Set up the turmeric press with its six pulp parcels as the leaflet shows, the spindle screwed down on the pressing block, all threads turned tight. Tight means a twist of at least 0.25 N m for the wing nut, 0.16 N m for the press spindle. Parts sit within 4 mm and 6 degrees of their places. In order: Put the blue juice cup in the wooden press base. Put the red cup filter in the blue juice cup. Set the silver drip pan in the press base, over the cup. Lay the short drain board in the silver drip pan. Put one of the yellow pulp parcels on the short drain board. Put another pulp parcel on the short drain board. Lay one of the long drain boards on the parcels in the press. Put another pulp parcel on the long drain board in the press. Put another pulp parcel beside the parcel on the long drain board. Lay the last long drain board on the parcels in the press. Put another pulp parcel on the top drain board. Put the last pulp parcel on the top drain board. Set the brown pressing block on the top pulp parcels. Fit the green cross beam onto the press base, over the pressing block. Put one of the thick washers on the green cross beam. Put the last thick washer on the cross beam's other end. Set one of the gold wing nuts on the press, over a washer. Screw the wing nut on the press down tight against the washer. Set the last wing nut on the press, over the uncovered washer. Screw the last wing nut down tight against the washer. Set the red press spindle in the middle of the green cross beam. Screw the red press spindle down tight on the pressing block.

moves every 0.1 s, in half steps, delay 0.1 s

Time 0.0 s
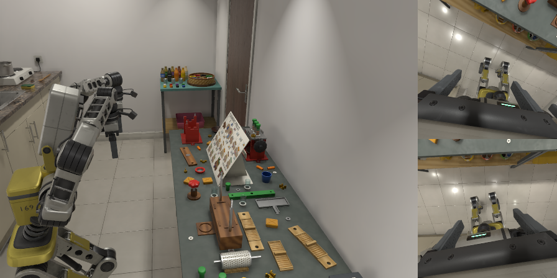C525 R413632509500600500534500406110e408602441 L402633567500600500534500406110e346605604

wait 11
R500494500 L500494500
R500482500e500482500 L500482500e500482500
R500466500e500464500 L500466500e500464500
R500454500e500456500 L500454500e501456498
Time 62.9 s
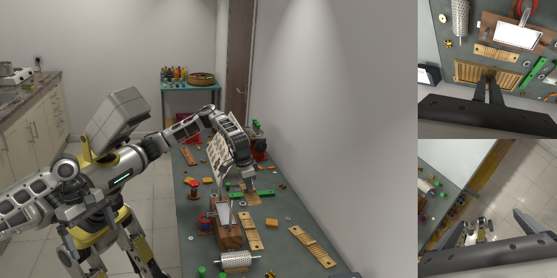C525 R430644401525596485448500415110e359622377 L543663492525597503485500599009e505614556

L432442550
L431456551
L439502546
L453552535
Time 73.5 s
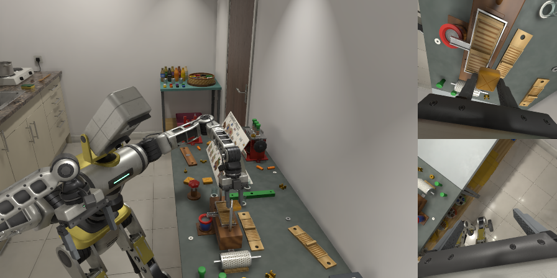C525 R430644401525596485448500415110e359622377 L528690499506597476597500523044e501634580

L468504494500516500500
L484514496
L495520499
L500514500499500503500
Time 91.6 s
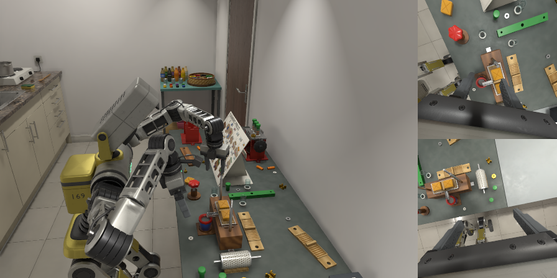C525 R486644443529596505516500401110e448622379 L508663529506599510590499456057e465615583

L443476561506534499500
L443476561506534499500
L443474559505534497500
L443476559505534497500
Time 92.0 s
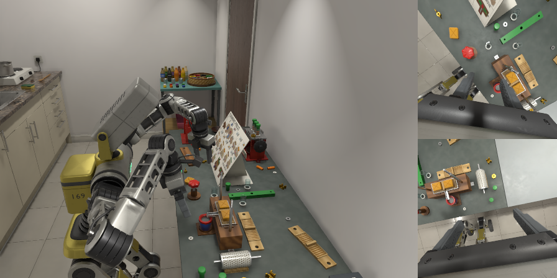C525 R486644443529596505516500401110e448622379 L496658542511599512575499434057e454614598

L443476559505534497500
L445476560505534495500
L445476560505534495500e432510555
L443476559505532497500
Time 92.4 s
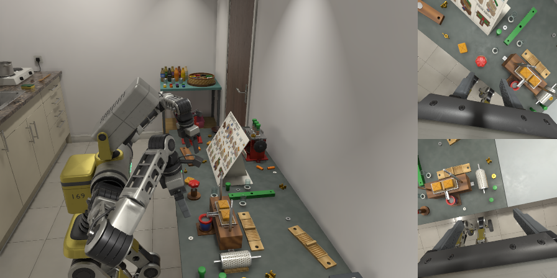C525 R486644443529596505516500401110e448622379 L483652556519597512555499416057e440616611

L443474559505532497500
L443476559505534495500
L446476558503534494500
L451478550503530496500
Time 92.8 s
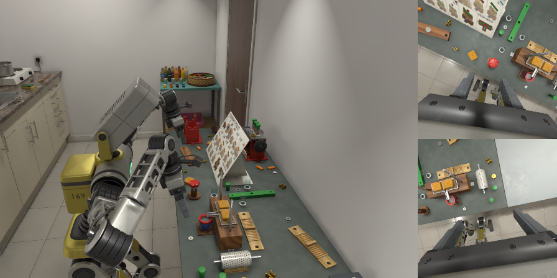C525 R486644443529596505516500401110e448622379 L471647569526596508531500405057e424623622

L458482542503524496500
L471488530500518498500
L483492519500512500500
hold
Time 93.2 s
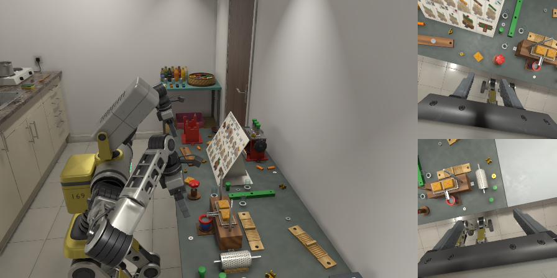C525 R486644443529596505516500401110e448622379 L464643576529596505517500401057e414628625

L500500502
L500500500
hold
hold
B500500507
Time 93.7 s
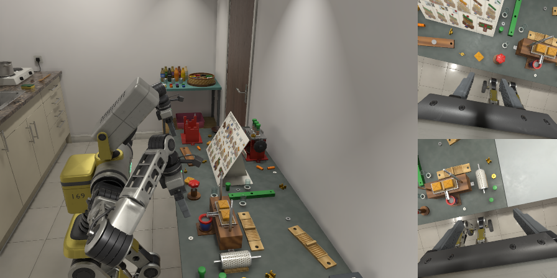C525 R486644443529596505516500401110e448622379 L463643576529596505517500401057e414628625

B500500521
B500500536
R500500502 L500500502 B500500548
R501500502 L498500501 B500500557
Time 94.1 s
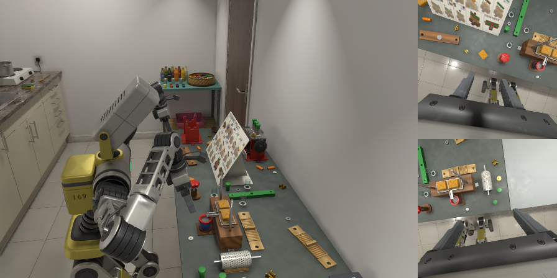C525 R490644450528596507524500403110e455622382 L457643581528596507525500403057e406628626

B500500565
B500500570
B500500571
B500500568
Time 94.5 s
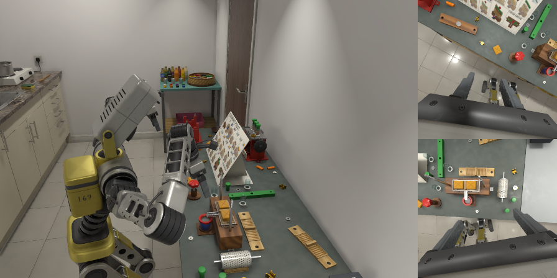C525 R498644469526596513543500410110e477621395 L439643590526596513544500410057e381628625

B500500563
B500500555
B500500545
B500500532
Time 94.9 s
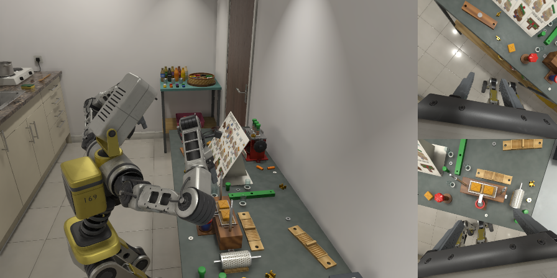C525 R502644489523596518560500420110e498621415 L419643596523596518561500421057e352628617

B500500517
R500500497 L503500500
hold
hold
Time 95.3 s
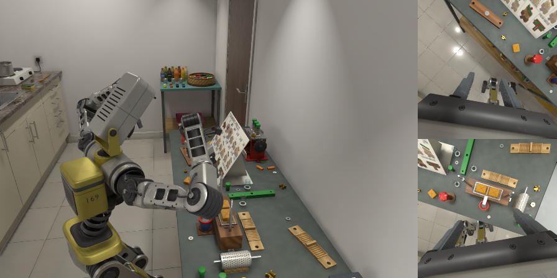C525 R502644492523596518563500422110e500622417 L416643596523596518563500422057e349628615

hold
hold
R513514503499504502460
R527532504497508503460
R545550508495512506460
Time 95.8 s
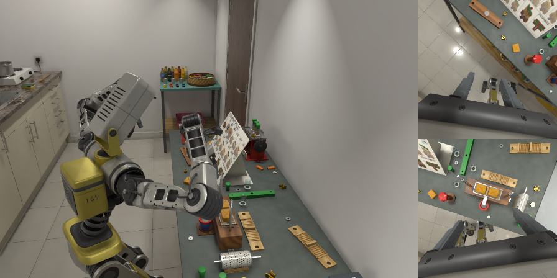C525 R503645492523596518562500421101e501622417 L416643596523596518563500422057e349628615

R556564510494516508463
R564572511495518509500
R566574510495520509500
R566574510495520509500e513508516
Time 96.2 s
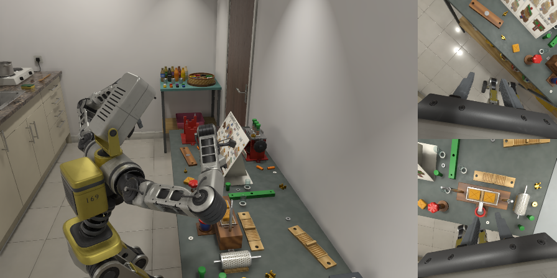C525 R514658494518598512553500415034e504626419 L416643597523596518563500422057e349628615

R565574512495520509500e515502520
R567574513497520507500
R567574513497520507500
R564574513497518510500
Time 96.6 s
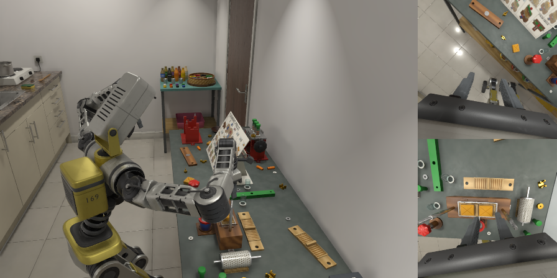C525 R531677497512599505537500407034e508628425 L416643596523596518563500422057e349628615

R564574513497518510500
R564576513498520509500
R561576514498520509500e522506549
R544572510499516507500e518512541
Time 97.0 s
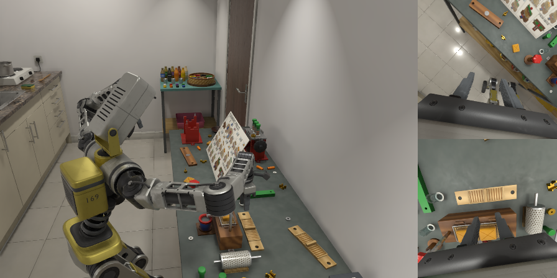C525 R545694500504600501523500403034e514630436 L416643596523596518563500422057e349628615

R525564507501512506500e515530525
R510546503500508503500e510530510
R502530501e503514503
hold
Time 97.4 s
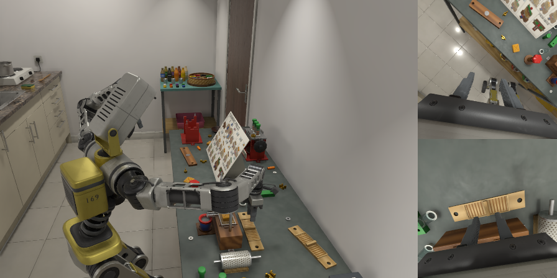C525 R550707501500600500515500401034e516635439 L417643596523596518563500422057e349628615

R500504500
hold
R500500500
hold
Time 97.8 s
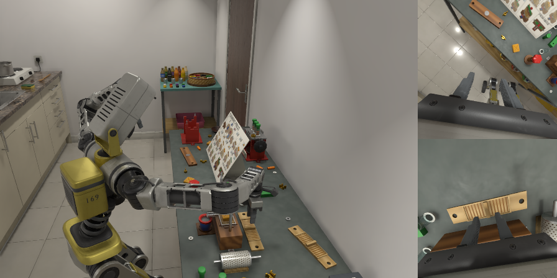C525 R550708501500600500515500401034e516635439 L416643597523596518563500422057e349628615

hold
R502518501
R502538501
R502550501
R503552500
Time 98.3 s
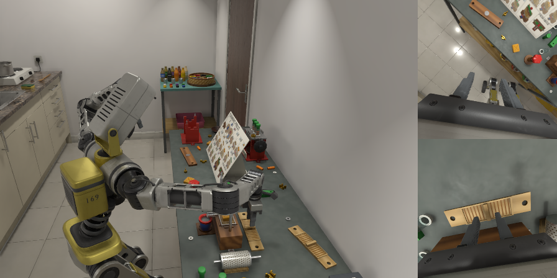C525 R550715501500600500515500401034e517638441 L416643596523596518563500422057e349628615

R502542501
R500528500
R500512500
hold
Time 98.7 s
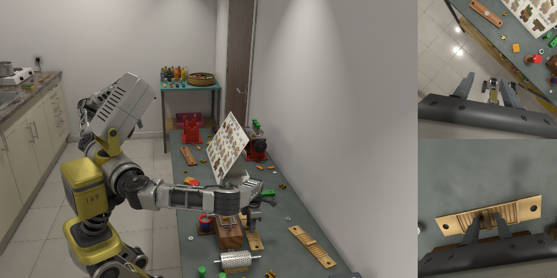C525 R550721501500600500515500401034e518640442 L416643596523596518563500422057e349628615

hold
R500500500500500500495
hold
R500500500500500500495
hold
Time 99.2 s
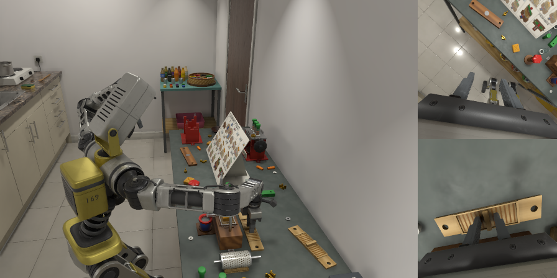C525 R550721501500600500515500401025e518640442 L416643596523596518563500422057e349628615

R500500500500500500495
hold
R500500500500500500495
hold
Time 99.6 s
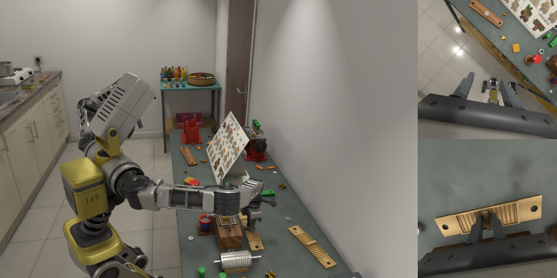C525 R550721501500600500515500401015e518640442 L416643596523596518563500422057e349628615

R500500500500500500495
hold
R500500500500500500497
hold
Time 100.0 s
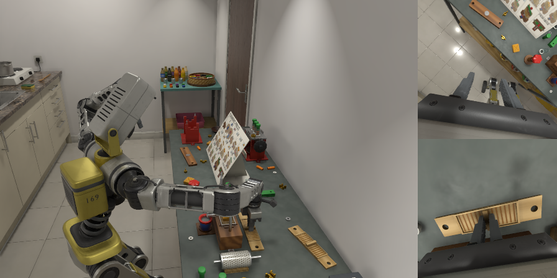C525 R550721501500600500515500401010e518640442 L416643596523596518563500422057e349628615

hold
hold
R500478500
R500452500
R500424500
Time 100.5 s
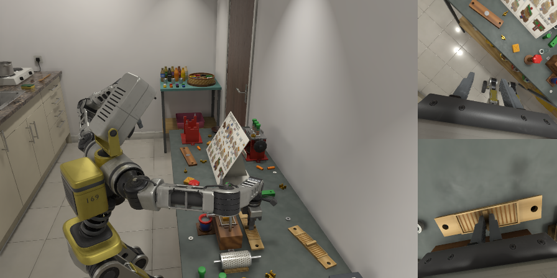C525 R550718501500600500515500401009e517640442 L417643597523596518563500422057e349628615

R500404500e492466488
R499392502e490462490
R499392502e491462495
R499392502
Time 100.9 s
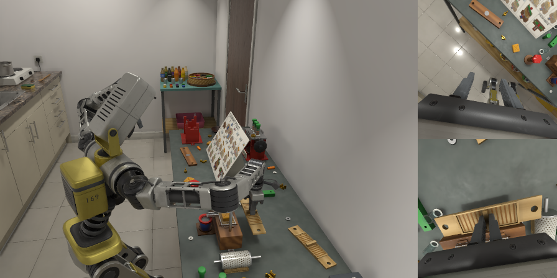C525 R550694501500600500515500401009e515631438 L416643596523596518563500422057e349628615

R496392502
R482394503
R467400506
R444416511
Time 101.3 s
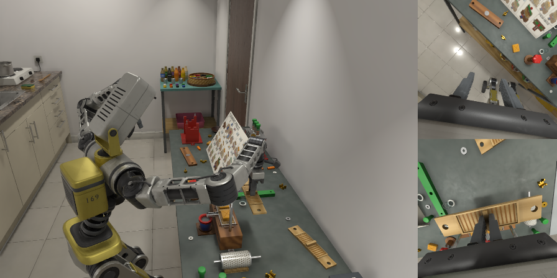C525 R547673502500600500515500401009e513626438 L417643597523596518563500422057e349628615

R426432515e487470494
R418450516e487472494
R418466516e490478497
R435480514
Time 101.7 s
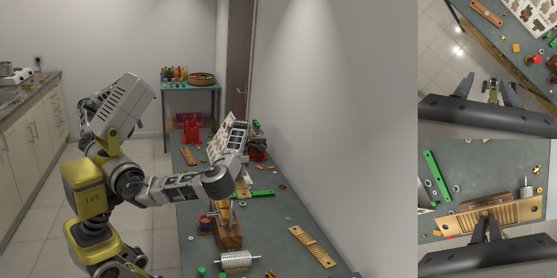C525 R529658505501600500515500401009e510618437 L416643597523596518563500422057e349628615

R456492510
R478508505
R492520501
R498516499
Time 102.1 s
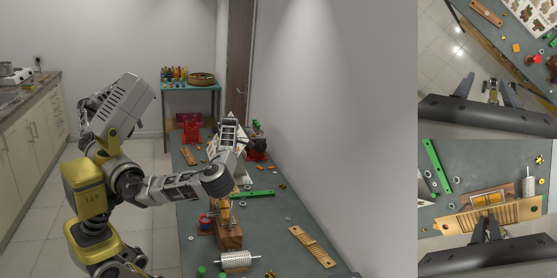C525 R522659506500600500515500401009e510618437 L416643597523596518563500422057e349628615

hold
hold
hold
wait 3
R502514501
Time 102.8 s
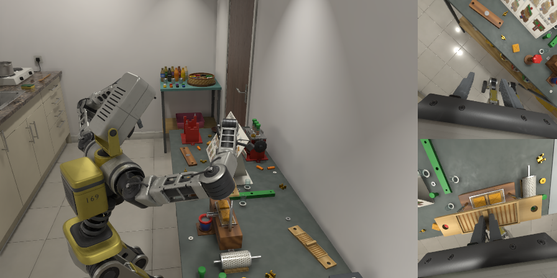C525 R522660506500600500515500401009e510618436 L416643597523596518563500422057e349628615

R502526501
R503528500
R502522501
R500518500
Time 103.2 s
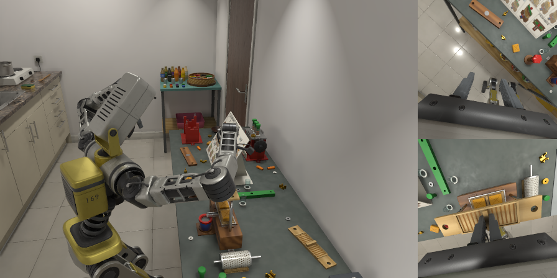C525 R523665507500600500515500401009e511620436 L416643596523596518563500422057e349628615

R500514500
R500508500
hold
hold
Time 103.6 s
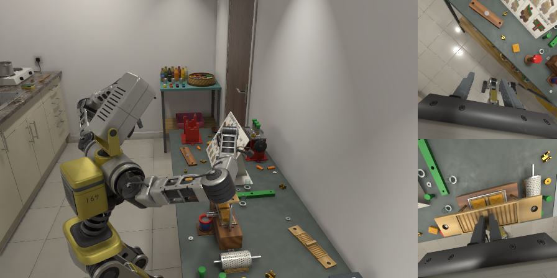C525 R523667507500600500515500401009e511621436 L416643597523596518563500422057e349628615

R500512500
R500526500
R500532500
R500530500
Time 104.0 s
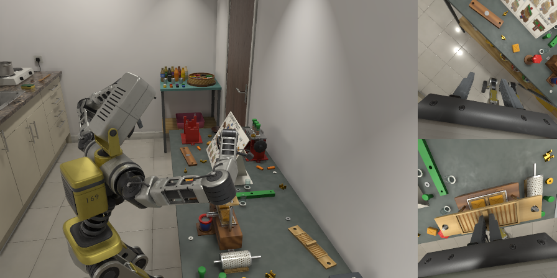C525 R523672507500600500515500401009e512623436 L416643596523596518563500422057e349628615

R500522500e498498499
R500514500e498498499
R500506500
hold
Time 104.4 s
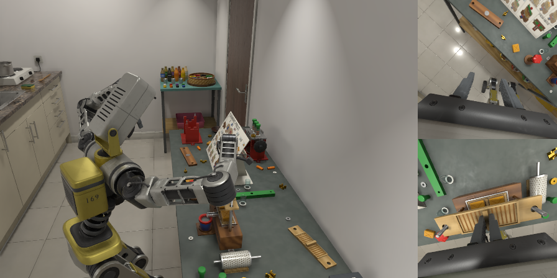C525 R523676507500600500515500401009e512623435 L416643597523596518563500422057e349628615

hold
R500514500
R500532500
R500542500
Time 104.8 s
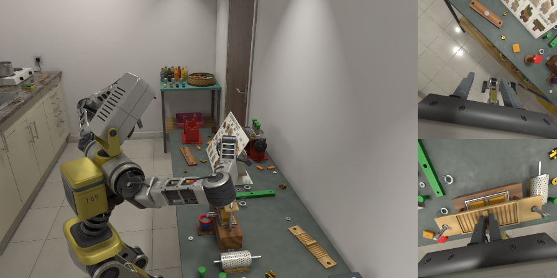C525 R523678507500600500515500401009e512624435 L416643597523596518563500422057e349628615

R498544499
R500544500
R500544500
R500542500
